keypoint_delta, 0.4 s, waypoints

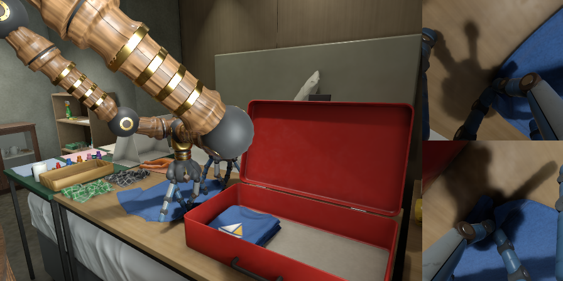R -111 458 921, 0 100 0, -82 0 57, 0, tips 0 -8 180, 129 0 171, -1 11 180, -121 0 175. L 42 466 1157, 0 100 0, -56 0 -83, 0, tips 0 13 176, 116 0 177, 0 -6 175, -116 0 177. Base. Camera 502, -1 23 97, 100 4 0

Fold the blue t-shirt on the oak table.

R487481510499500499499500499t500519489i500500500m500474483r506500502 L489485509500500500500501500t500490494i500500500m500515490r500500500 B500500500
